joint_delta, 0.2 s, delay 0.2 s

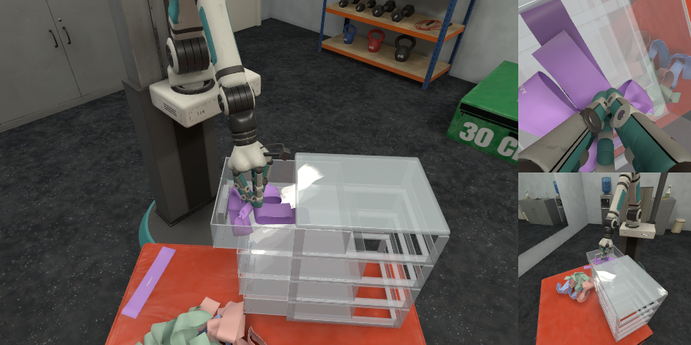R joints 18 13 130 4 13 102, 532 -151 838, 39 -11 -91, -54 -83 -13, 4, tips 0 -2 148, 9 1 151, 1 8 151, -10 17 148, -7 3 150. Torso joints 567. Camera 989 -579 1464, -55 52 -65, 69 73 0

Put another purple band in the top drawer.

R500500500501500499569t500454501i547480498m534540498r476532499l454482498
